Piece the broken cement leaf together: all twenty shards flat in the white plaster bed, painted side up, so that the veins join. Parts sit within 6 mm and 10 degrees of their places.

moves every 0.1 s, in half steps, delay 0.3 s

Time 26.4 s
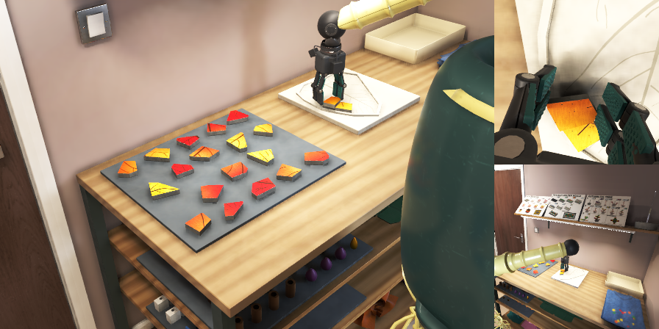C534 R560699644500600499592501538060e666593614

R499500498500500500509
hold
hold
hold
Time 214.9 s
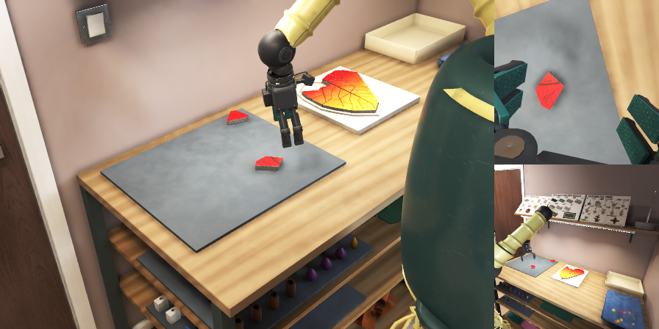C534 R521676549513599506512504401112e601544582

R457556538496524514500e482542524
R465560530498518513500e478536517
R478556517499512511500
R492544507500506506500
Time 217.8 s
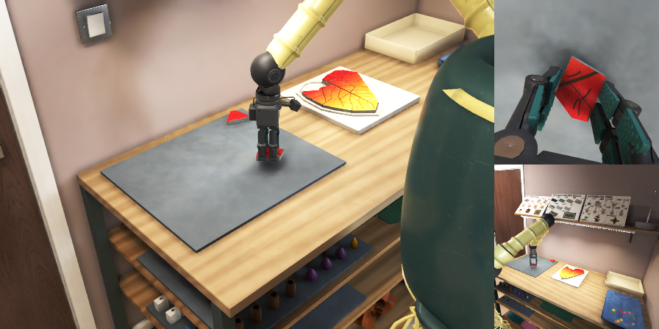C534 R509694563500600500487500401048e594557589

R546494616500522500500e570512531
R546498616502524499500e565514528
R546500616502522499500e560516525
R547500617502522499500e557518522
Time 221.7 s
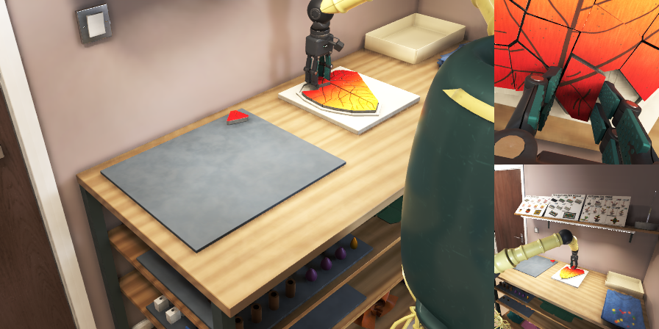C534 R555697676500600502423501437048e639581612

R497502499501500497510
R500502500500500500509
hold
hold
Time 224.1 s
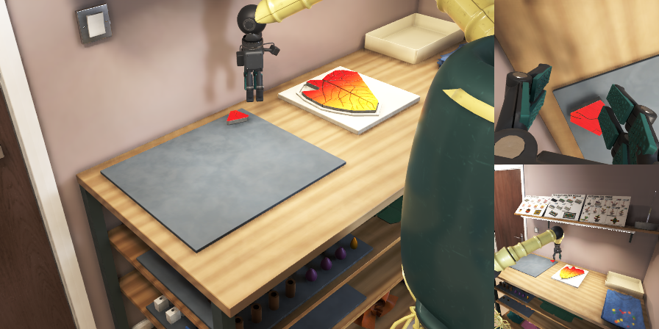C534 R497690635499600501512501401070e605581605

R481528487500488500500
R495518497
hold
hold
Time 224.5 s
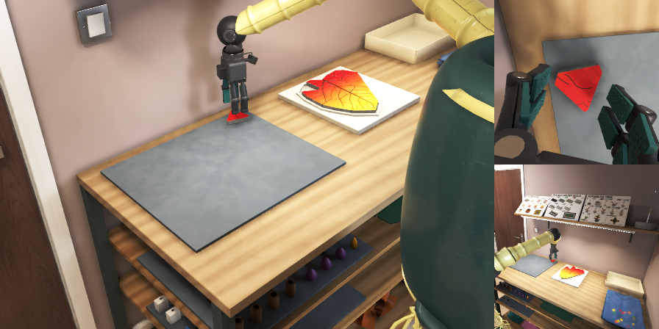C534 R485695626500600499535499406070e593587603

hold
R500500500
R500502500
hold
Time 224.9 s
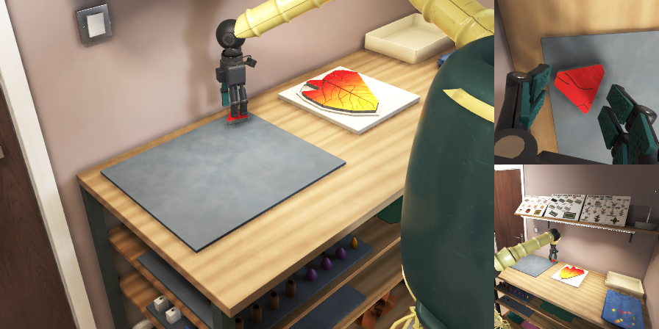C534 R485697626499600499536499407070e592589603

R503500501
hold
hold
hold
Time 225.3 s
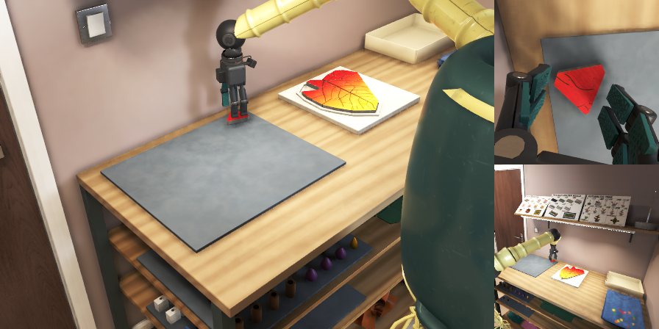C534 R485697626499600499536499407070e592589603

R497512499
R497524499
R500528500
R500522500
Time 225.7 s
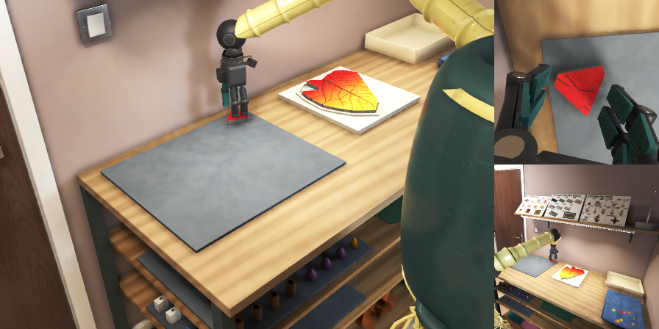C534 R485697626499600499535500407070e592589603

R501512497
hold
R500498500
R500498500500500500479
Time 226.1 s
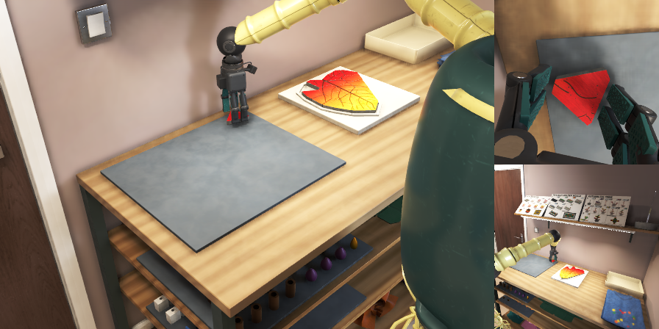C534 R485703627499600499535499406070e591591603

hold
hold
hold
hold
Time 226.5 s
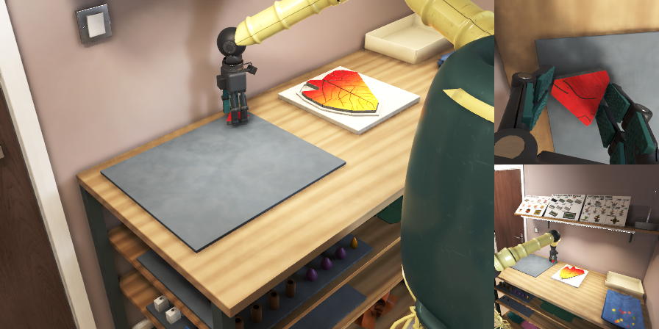C534 R485703626499600499535499406058e591591603

hold
R500482500
R503466501e513486502
R513452509500508500500e526478504
R526452517500518500500
R540462527500534500500
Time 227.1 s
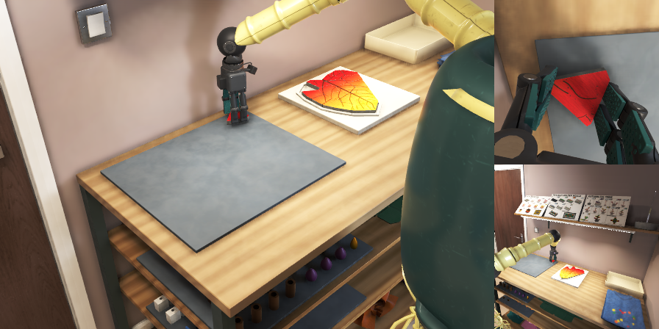C534 R485702626499600499535499407057e591591603

R552474534500550500500
R557484537500560500500
R558490539500566500500e540478507
R557494537499568498500
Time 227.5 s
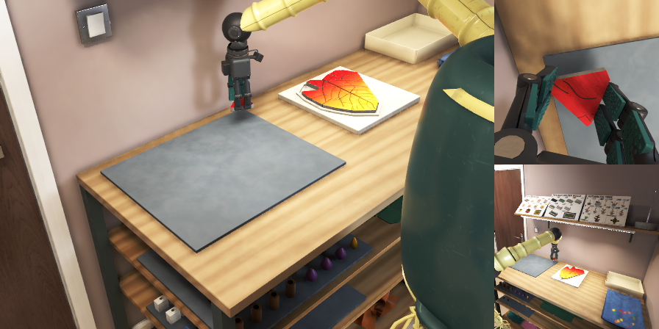C534 R490692630499600500522500402057e597585604

R560496538499566498500
R558494539500566500500
R557498537500566500500e534482502
R557498537500566500500e532484503
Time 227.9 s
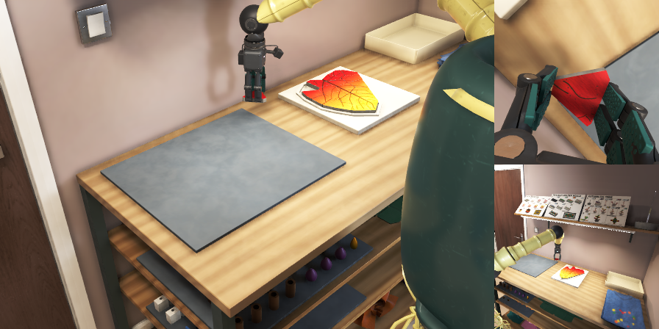C534 R503690638499600500474499403057e606579605

R560500538500568500500e530482501
R558498539500568500500e527480498
R559498536499566498500e524482497
R558498539499566498500e522484497
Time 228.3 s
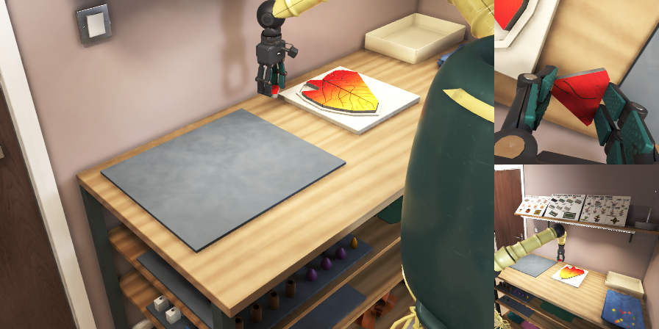C534 R515690647499600500431499428057e613574605

R558500539500566500500e522484497
R559502536500566500500e520484496
R559502536500566500500e518486497
R557506537502560499500e516492499
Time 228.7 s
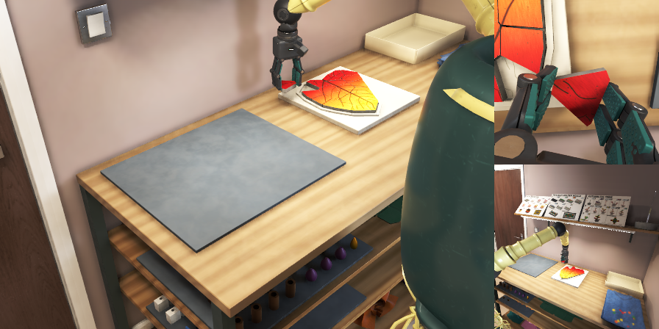C534 R528690655499600500404499471057e619570605

R552510534501548497500
R537516524500530500500
R521520512500514500500
R510514505
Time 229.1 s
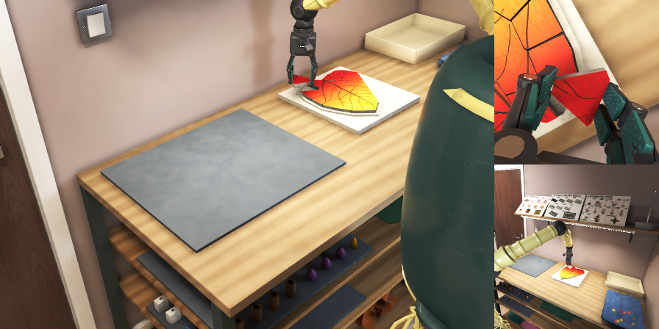C534 R541691664499600500402499520057e624568604

hold
hold
hold
hold
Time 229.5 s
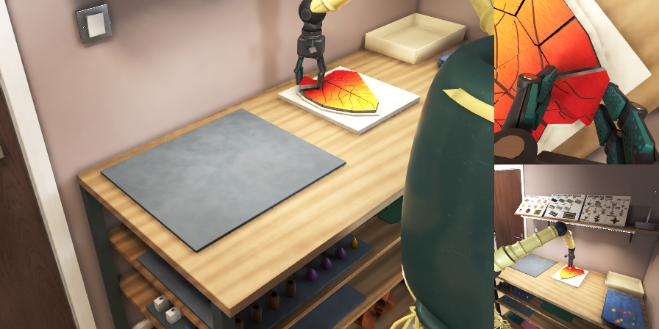C534 R547695668499600500406499534057e625569605

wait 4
R499500498
R499502498502502499500
R499502498
R499504498
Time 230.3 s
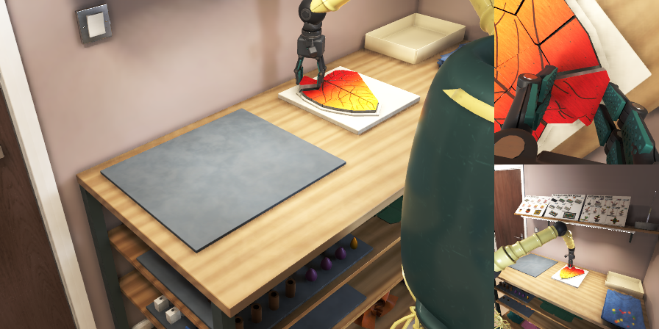C534 R547695668499600500406499533057e625569605

R499506498
R499510498
R501510497499500496500
R503508497498500494500
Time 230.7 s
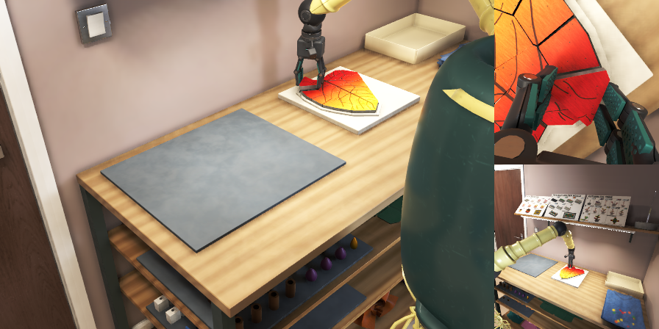C534 R547695668500600501406499534057e624569605

R500506500497500490500
R498506501496500489500
R497506499498500492500
R499504498499500496510
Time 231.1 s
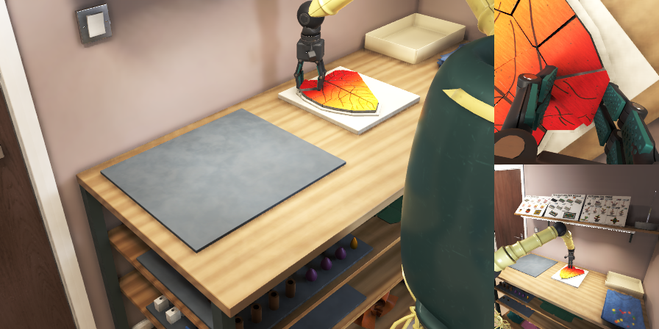C534 R547698667502600500406502534057e622570605

R500500500499500498509
R500500500
hold
hold
